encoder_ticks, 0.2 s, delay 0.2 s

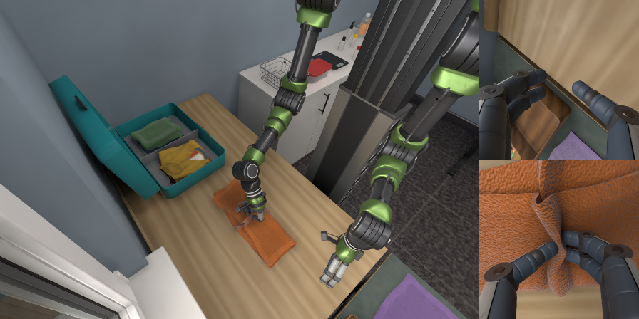R joints -21 4 76 40 -68 98, 452 -13 20, 2 0 -100, 0 -100 0, 3, tips 0 -9 142, 12 10 144, -12 11 144. L joints 18 -13 111 5 -102 1, 440 322 131, 58 13 -80, -75 -30 -59, 29, tips 0 24 146, 12 -23 147, -12 -23 147. Torso joints 752. Base. Camera 805 310 942, -41 -49 -77, -79 61 3
1813,2089,2913,2501,1275,3166,3,0,-9,142,12,10,144,-12,11,144,2257,1901,3314,2100,887,2058,29,0,24,146,12,-23,147,-12,-23,147,752,0,0,2048

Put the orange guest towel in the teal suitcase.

1813,2081,2945,2497,1255,3183,0,0,15,128,12,-10,134,-12,-9,135,2257,1901,3314,2100,887,2058,30,0,24,146,12,-22,147,-12,-23,147,752,0,0,2048
